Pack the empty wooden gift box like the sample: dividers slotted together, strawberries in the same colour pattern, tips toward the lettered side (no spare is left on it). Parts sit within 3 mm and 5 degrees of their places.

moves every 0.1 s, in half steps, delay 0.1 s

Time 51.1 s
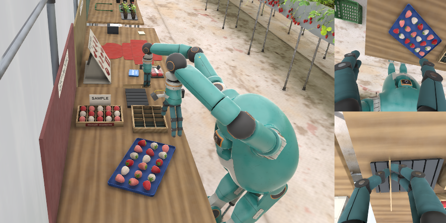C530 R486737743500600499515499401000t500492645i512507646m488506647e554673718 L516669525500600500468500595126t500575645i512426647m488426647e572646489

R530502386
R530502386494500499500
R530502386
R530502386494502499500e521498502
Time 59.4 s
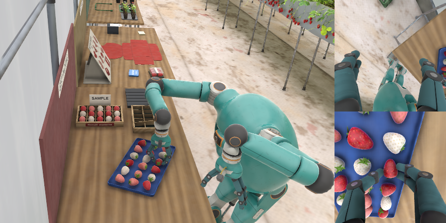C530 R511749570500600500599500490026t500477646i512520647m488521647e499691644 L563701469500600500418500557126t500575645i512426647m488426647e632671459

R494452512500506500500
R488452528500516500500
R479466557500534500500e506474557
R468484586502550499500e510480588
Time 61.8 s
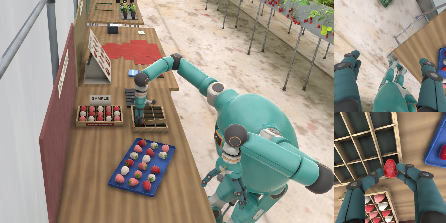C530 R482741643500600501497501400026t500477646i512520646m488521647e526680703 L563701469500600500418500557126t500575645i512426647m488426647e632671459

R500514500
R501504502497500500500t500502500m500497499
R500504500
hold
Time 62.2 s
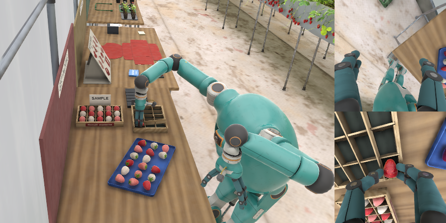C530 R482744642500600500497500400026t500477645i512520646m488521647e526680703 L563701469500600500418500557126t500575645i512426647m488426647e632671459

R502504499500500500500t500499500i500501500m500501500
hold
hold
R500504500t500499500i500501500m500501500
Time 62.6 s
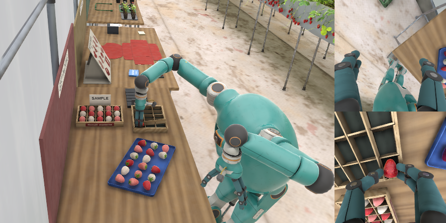C530 R482744642500600500497500400028t500477645i512521647m488522647e526680703 L563701469500600500418500557126t500575645i512426647m488426647e632671459

Rt500498500
hold
Rt500497501i500501500m500501500
hold
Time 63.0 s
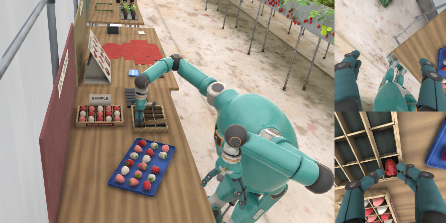C530 R482744642500600500497500400029t500477645i512522647m488523648e526681703 L563701469500600500418500557126t500575645i512426647m488426647e632671459

Ri500501500m500501500
Rt500497501i500501500
hold
hold
R502484499t500493501i500506500m500505499
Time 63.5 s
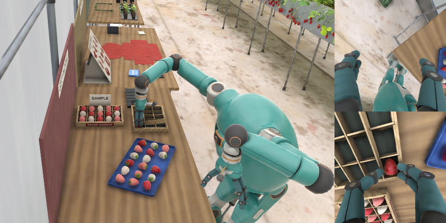C530 R482744642500600500497500400031t500476645i512523647m488524648e526681703 L563701469500600500418500557126t500575645i512426647m488426647e632671459

R506468491500506500500t500490501i500508500m500507499
R519472465500524500500t500493500 L500500500
R534488437500544500500t500497500e476496476
R545496415500558500500m500502500e464498462
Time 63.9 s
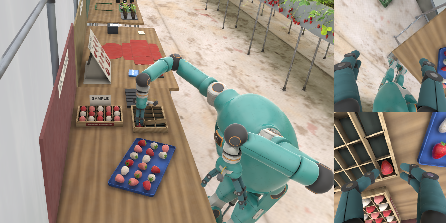C530 R486739637500600500485500401046t500467646i512530647m488530647e525680702 L563701469500600500418500557126t500575645i512426647m488426647e632671459

R552500403500568500500t500501500e454502449
R555504398499572498500e450504435
R555502398499570498500e450504428
R549502410500564500500e455504429
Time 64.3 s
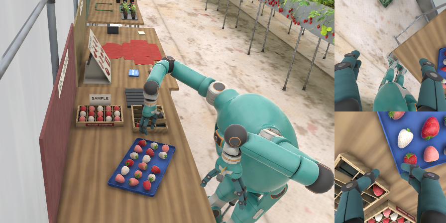C530 R497739616500600500439500421047t500468646i512531647m488531647e515680691 L563701469500600500418500557126t500575645i512426647m488426647e632671459

R540502425500554500500e465500436
R526514453499534498500e480500461
R513522476497516500500e490510482
R504516492498506501500e495510493
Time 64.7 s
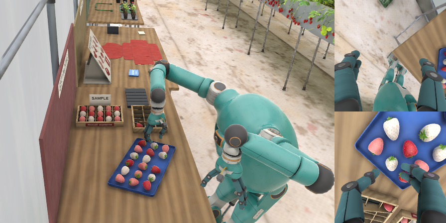C530 R505741602500600500417500444046t500468646i512531647m488531647e508680677 L563701469500600500418500557126t500575645i512426647m488426647e632671459

R502506499500502500500
R500500500
hold
R500502500t500505500i500496500m500496500
R499514498500502500500i500495500m500495500
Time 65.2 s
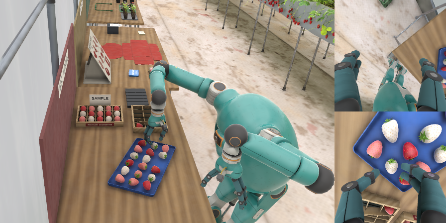C530 R505743602500600500416500446046t500468646i512531647m488531647e507681676 L563701469500600500418500557126t500575645i512426647m488426647e632671459

R499528498500504500500t500505500i500495500m500495500
R499532498t500505500i500495500m500495500
R500526500t500505500i500495500m500495500
R500516500t500505500i500495500m500495500
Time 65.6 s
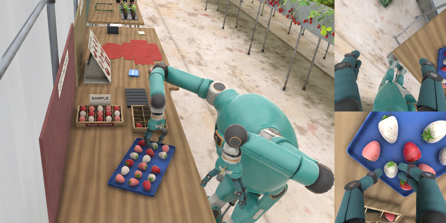C530 R505748601500600500415500447033t500475646i512525647m488525647e506684676 L563701469500600500418500557126t500575645i512426647m488426647e632671459

Rt500505500i500495500m500495500
Rt500501500i500495500m500499500
Rt500503499i500498499m500498499
Ri500499499
hold
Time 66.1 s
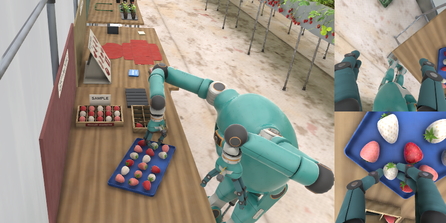C530 R505749601500600500415500447027t500478646i512521647m488521647e506685676 L563701469500600500418500557126t500575645i512426647m488426647e632671459

hold
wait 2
R500496500
R500480500
R500462500500502500500
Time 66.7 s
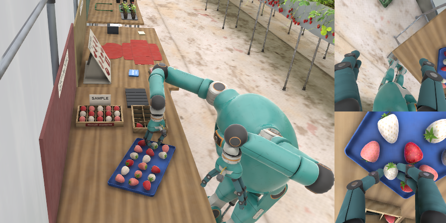C530 R505749601500600500415500447027t500478646i512522647m488522646e506685676 L563701469500600500418500557126t500575645i512426647m488426647e632671459

R499452508500512500500
R497452519500524500500
R494466536500546500500
R490484551500564500500e530480550
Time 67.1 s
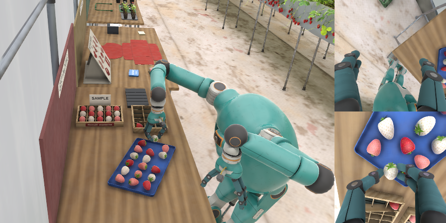C530 R504739604500600500409500460027t500478646i512522647m488522646e508680678 L563701469500600500418500557126t500575645i512426647m488426647e632671459

R490494558500572500500
R490496558502574499500
R490498558502574499500
R488498560500574500500
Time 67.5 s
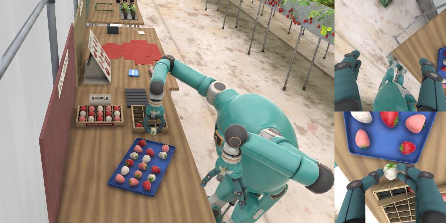C530 R502737617500600500401500513027t500478646i512522647m488522646e515677689 L563701469500600500418499557126t500575645i512426647m488426647e632671459

R488498560501574502500
R490498558503574500500
R490498558502572499500
R489498557500572500500
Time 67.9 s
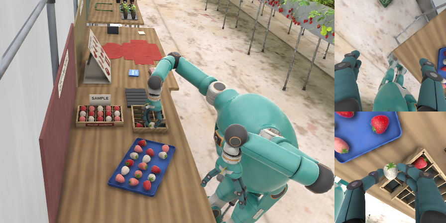C530 R499737630500600500423500564027t500478646i512522647m488522646e523676699 L563701469500600500418499557126t500575645i512426647m488426647e632671459

R489498557501570502500
R490498551501564502500
R494506536500546500500
R497512519500526500500
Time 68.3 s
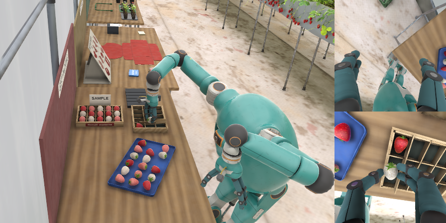C530 R497737641500600500464500593027t500478646i512522647m488522646e532675707 L563701469500600500418499557126t500575645i512426647m488426647e632671459

R499510508502512499500
hold
hold
hold
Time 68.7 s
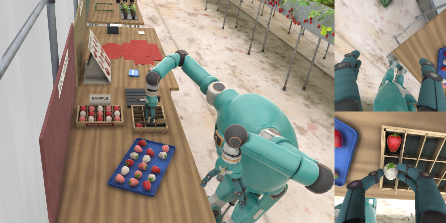C530 R497738643500600500471500596027t500478646i512522647m488522646e533675708 L563701469500600500418500557126t500575645i512426647m488426647e632671459

R498514501m500499500
R496526501t500502500
R497528500498500501500
R498522501t500501500
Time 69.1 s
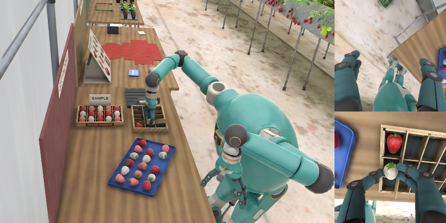C530 R496742643500600500471500596027t500478646i512522647m488522647e533676708 L563701469500600500418500557126t500575645i512426647m488426647e632671459

R501512502t500501499
R500504500i500499500
hold
hold
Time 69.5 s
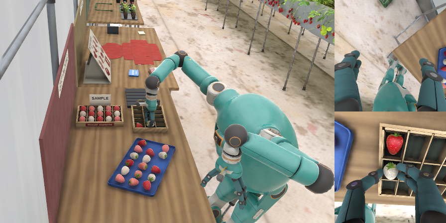C530 R496744643500600500471500596027t500478645i512522647m488522647e533677708 L563701469500600500418500557126t500575645i512426647m488426647e632671459

R500500500t500499500i500501500m500501500
hold
hold
Rt500499500i500501500m500501500
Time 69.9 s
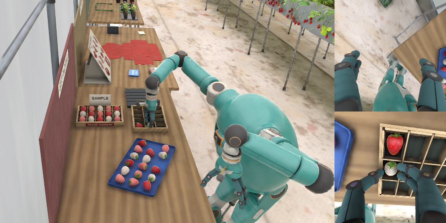C530 R496744643500600500471500596029t500477645i512523647m488523647e533677708 L563701469500600500418500557126t500575645i512426647m488426647e632671459

Rm500501500
Rt500499500
Rt500498500i500501500m500501500
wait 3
R494490499500498514500t500504500i500495500m500495500
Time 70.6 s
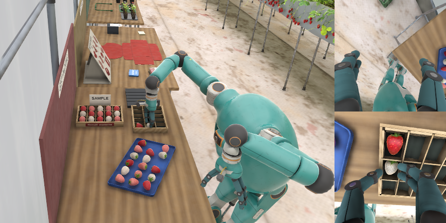C530 R496744643500600500471500596033t500475645i512524647m488524647e533677708 L563701469500600500418500557126t500575645i512426647m488426647e632671459

R490482500501494529500t500510500
R490492500500494532500t500505500i500494500m500495500
R490508500500496527500t500505500i500494500m500495500
R494514499499498516500t500501500i500498500m500498500
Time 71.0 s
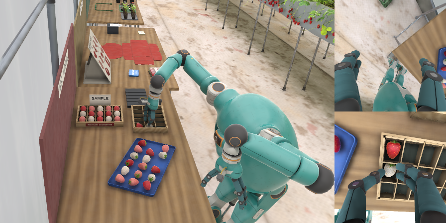C530 R494742643483599500469495595021t500481645i512519647m488520647e536675710 L563701469500600500418500557126t500575645i512426647m488426647e632671459

R498510501499498506500t500502500
Rt500502500i500498500m500497500
Rt500501500m500499500
Rm500499500
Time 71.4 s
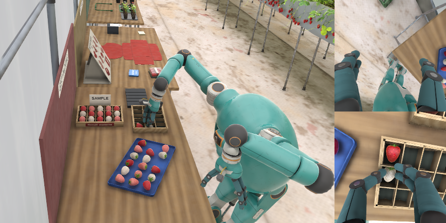C530 R493744643476597499468493594016t500484645i512516647m488516647e538676711 L563701469500600500418500557126t500575645i512426647m488426647e632671459

Rt500501500m500499500
Rm500498500
R500500500500498500500
R504500499500478500500
R506500498500462500500
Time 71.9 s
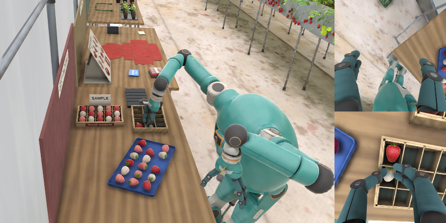C530 R493744643476597498465493594013t500485645i512515647m488515647e538676711 L563701469500600500418500557126t500575645i512426647m488426647e632671459

R504494499500472500500
R501488502
R503480500500498500500
R508476504
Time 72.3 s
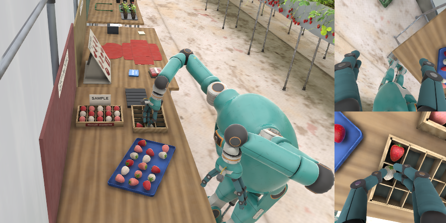C530 R494743643477597494450493586013t500485645i512515647m488514647e540675713 L563701469500600500418500557126t500575645i512426647m488426647e632671459

R526482516
R542492525
R530498518
R512500506
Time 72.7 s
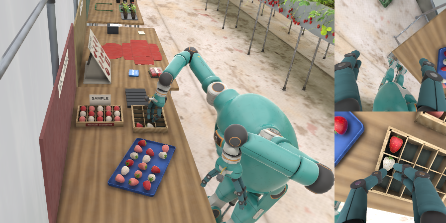C530 R500739647477597494450493586013t500485645i512515647m488514647e547673715 L563701469500600500418500557126t500575645i512426647m488426647e632671459

hold
hold
R506500484500490497500t500496500i500504500m500504500
R512500465501478494500t500488500i500512500m500513500
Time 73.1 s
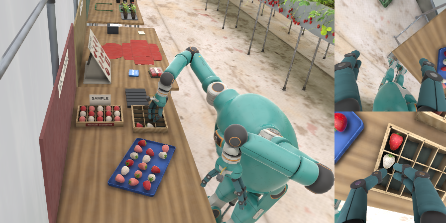C530 R501739647477597494449493586013t500485645i512515647m488514647e549672716 L563701469500600500418500557126t500575645i512426647m488426647e632671459

R519498440503464493500t500484500i500516500m500516500
R526498418505452489500
R533500401506442488500e404510436
R538500390508436487500e396502414
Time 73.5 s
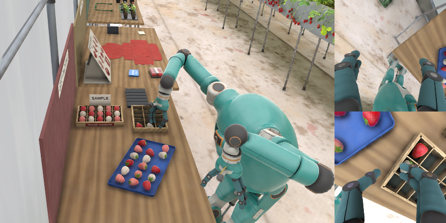C530 R506739632486599491425495566044t500469646i512530647m488529647e537675710 L563701469500600500418500557126t500575645i512426647m488426647e632671459

R540498386509434489500
R540500389512434489500
R535500400511440492500
R529502416508450494500
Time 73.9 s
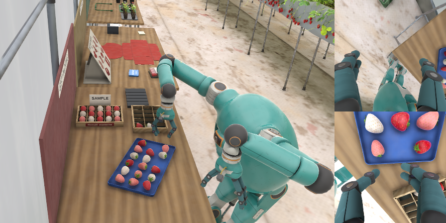C530 R515739608497600496403498522046t500468646i512531647m488531647e514676688 L563701469500600500418500557126t500575645i512426647m488426647e632671459

R520512445505468497500
R510520473502484499500
R504516492
hold
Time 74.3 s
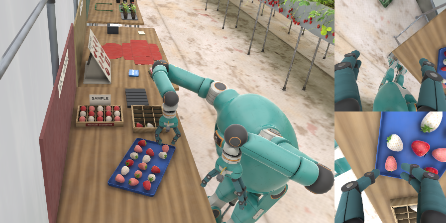C530 R519742598500600500400500501046t500468646i512531647m488531647e506678672 L563701469500600500418500557126t500575645i512426647m488426647e632671459

R500500500500500500500
hold
R500502500t500504500i500495500m500495500
R500516500t500505500i500494500
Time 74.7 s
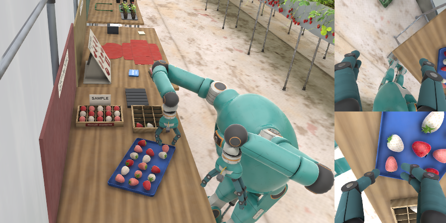C530 R519742597500600500400500501046t500468646i512531647m488531647e505679671 L563701469500600500418500557126t500575645i512426647m488426647e632671459

R500532500t500505500i500494500m500494500
R500534500t500505500i500494500m500494500e496514498
R500528500t500505500i500494500m500494500e498508497
R500516500t500505500i500494500m500494500
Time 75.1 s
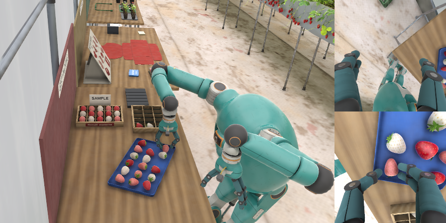C530 R519748597500600500400500501032t500474646i512524647m488523647e505681671 L563701469500600500418500557126t500575645i512426647m488426647e632671459

Rt500505500i500494500m500494500
Rt500500499i500494500m500499500
Rt500502499i500498499m500498499
hold
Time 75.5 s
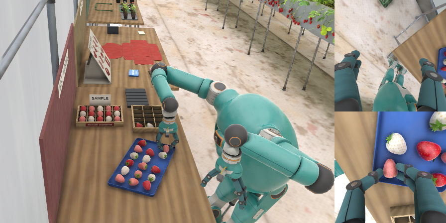C530 R519749597500600500400500501027t500476646i512519647m488520647e505682671 L563701469500600500418500557126t500575645i512426647m488426647e632671459

Ri500500499
hold
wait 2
R500496500
R500480500
